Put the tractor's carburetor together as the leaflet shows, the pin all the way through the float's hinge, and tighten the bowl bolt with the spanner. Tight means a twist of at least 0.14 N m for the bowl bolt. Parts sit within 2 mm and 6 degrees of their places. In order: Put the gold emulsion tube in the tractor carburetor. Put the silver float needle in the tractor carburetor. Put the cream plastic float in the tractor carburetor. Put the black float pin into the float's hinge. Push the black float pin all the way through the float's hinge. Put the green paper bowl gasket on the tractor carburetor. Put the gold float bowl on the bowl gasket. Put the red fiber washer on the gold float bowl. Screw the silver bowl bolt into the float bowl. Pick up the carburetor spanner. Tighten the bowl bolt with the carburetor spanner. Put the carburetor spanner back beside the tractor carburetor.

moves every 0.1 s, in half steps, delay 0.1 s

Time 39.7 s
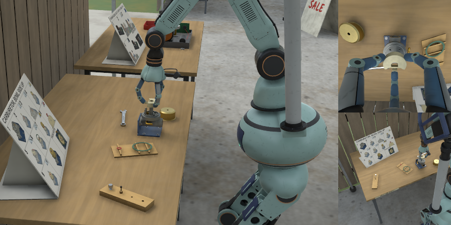C522 R492675712497600502442500419049t500468646i528516646m472516646e552548707

hold
Ri494495498m507496498
hold
R500504500
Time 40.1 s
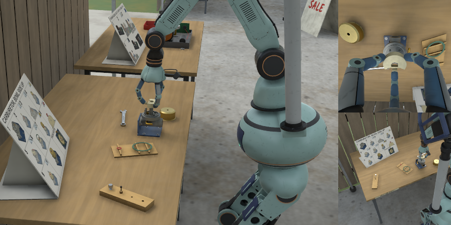C522 R492676712497600502442500419049t500468646i528516646m472516646e552548707

R500508500
R500510500
R500510500
R500510500
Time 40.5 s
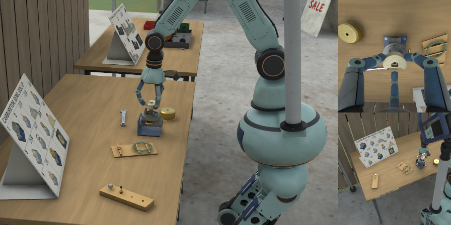C522 R492677712497600502442500419049t500468646i529515646m472516646e551549707

R500510500
R500510500
R500510500
R500510500
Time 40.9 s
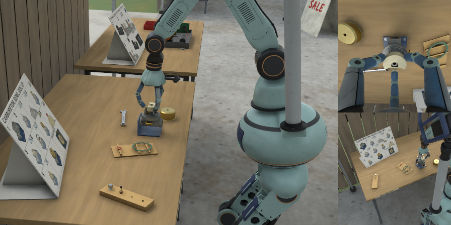C522 R492680712497600502442500419049t500468646i529515646m472516646e550550707

R500510500
R500510500
R500510500
R500498500
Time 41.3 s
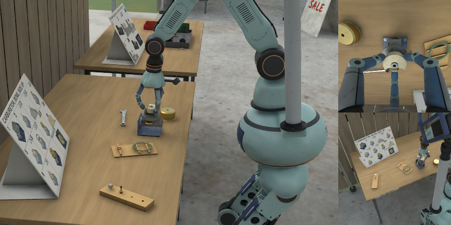C522 R492682712497600502442500419049t500468646i529515646m472516646e548551707

Ri492497498
hold
hold
hold
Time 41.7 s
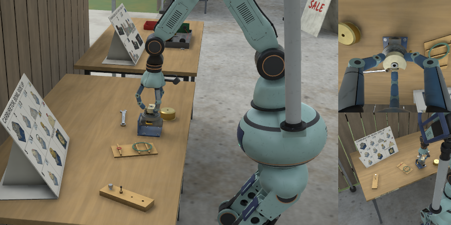C522 R492681712497600502442500419049t500468646i529515646m472516646e548551707

hold
R500500500500506500500
R500498500500512500500
hold
R499498499t500508498i492495498m502497500
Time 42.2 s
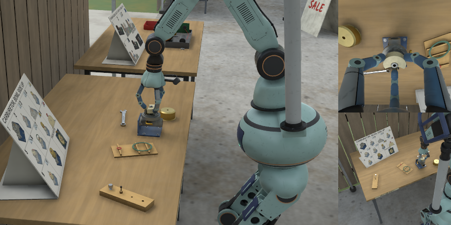C522 R492681712497600502438500422046t500468646i528515646m476514645e549551707

hold
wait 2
R499504499
R497508500
R500500500
